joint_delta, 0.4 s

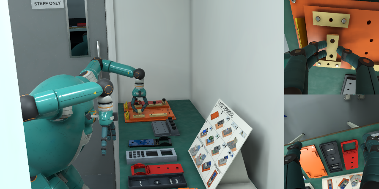R joints 121 120 -79 134 114 -93 -49, 326 -368 171, 0 1 -100, 0 100 1, 126, tips 0 -75 146, 12 74 147, -12 74 147. L joints 138 125 -121 120 -86 82 32, 341 480 52, -4 0 -100, 98 20 -4, 19, tips 0 19 145, 12 -17 146, -12 -17 146. Torso joints 384. Base. Camera 640 -1674 720, -12 96 -25, 99 12 -4

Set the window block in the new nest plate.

L487494485501491472502485t500484494i500512495m500511496 B500500500
